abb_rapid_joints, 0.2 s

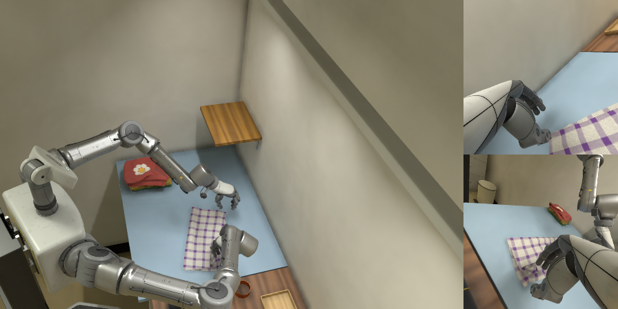R joints 65 73 -76 105 119 -51 -59, 579 -279 886, 0 0 -100, 0 100 0, 37, tips 14 24 134, 25 77 135, 6 78 135, -11 78 131. L joints 93 23 -116 74 55 -21 73, 776 -73 877, 6 -4 -100, -82 56 -7, 38, tips 14 -24 134, 25 -78 136, 7 -78 135, -12 -78 131. Torso joints 716. Base. Camera -132 -1042 2435, 50 54 -68, 77 -63 7
T_ROB_R: MoveAbsJ [65.4,72.6,-75.7,104.8,119.2,-51.0,-59.2], vmax, fine, tool0;
T_ROB_R: g_MoveTo 37.5;
T_ROB_R: Set_thumb [14.2,23.8,134.2];
T_ROB_R: Set_index [24.8,77.3,135.0];
T_ROB_R: Set_middle [6.4,77.7,135.1];
T_ROB_R: Set_ring [-11.3,78.4,131.5];
T_ROB_L: MoveAbsJ [93.0,22.6,-115.9,74.0,54.9,-21.4,73.4], vmax, fine, tool0;
T_ROB_L: g_MoveTo 37.9;
T_ROB_L: Set_thumb [14.1,-23.8,134.5];
T_ROB_L: Set_index [24.7,-77.8,135.6];
T_ROB_L: Set_middle [6.7,-78.0,135.5];
T_ROB_L: Set_ring [-11.6,-78.0,131.1];
Set_torso [716.5];
Set_base [0.0,0.0,0.0];

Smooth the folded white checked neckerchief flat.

T_ROB_R: MoveAbsJ [65.5,72.5,-75.8,104.9,119.0,-50.6,-58.5], vmax, fine, tool0;
T_ROB_R: g_MoveTo 37.6;
T_ROB_R: Set_thumb [14.4,23.3,134.1];
T_ROB_R: Set_middle [6.4,76.7,135.1];
T_ROB_R: Set_ring [-11.4,77.4,131.5];
T_ROB_L: MoveAbsJ [93.1,23.3,-115.3,75.3,54.4,-23.0,75.0], vmax, fine, tool0;
T_ROB_L: g_MoveTo 38.0;
T_ROB_L: Set_thumb [14.6,-23.5,134.5];
T_ROB_L: Set_ring [-11.5,-79.0,131.1];
